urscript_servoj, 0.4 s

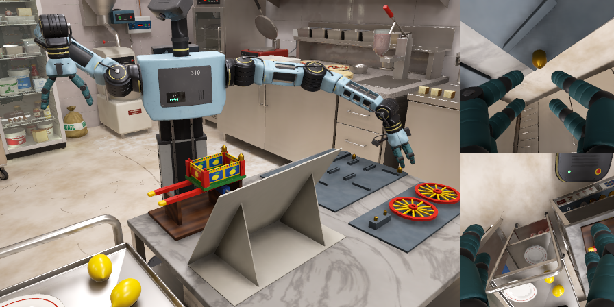R joints 44 132 -19 124 -48 97 104, 263 -393 365, 0 0 -100, 0 100 0, 112, tips 19 -66 131, 19 66 131, -19 66 131, -19 -66 131. L joints 75 80 -103 45 -88 48 127, 389 785 59, 17 39 -91, -92 39 0, 29, tips 19 23 131, 19 -23 131, -19 -22 131, -19 22 131. Torso joints 715. Base. Camera 1523 -227 645, -90 25 -37, 28 96 -2
servoj([0.7710, 2.2988, -0.3360, 2.1715, -0.8326, 1.6988, 1.8155]) # right
rq_move(0) # right
set_thumb([0.019, -0.066, 0.131]) # right
set_index([0.019, 0.066, 0.131]) # right
set_middle([-0.019, 0.066, 0.131]) # right
set_ring([-0.019, -0.066, 0.131]) # right
servoj([1.3145, 1.3904, -1.7927, 0.7780, -1.5278, 0.8399, 2.2216]) # left
rq_move(189) # left
set_thumb([0.019, 0.023, 0.131]) # left
set_index([0.019, -0.023, 0.131]) # left
set_middle([-0.019, -0.022, 0.131]) # left
set_ring([-0.019, 0.022, 0.131]) # left
set_torso([0.715])
set_base([0.000, 0.000, 0.0000])

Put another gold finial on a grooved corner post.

servoj([1.2331, 1.3396, -1.8001, 0.7049, -1.4434, 0.7794, 2.1874]) # left
set_thumb([0.019, 0.022, 0.131]) # left
set_base([0.000, 0.000, 0.0001])
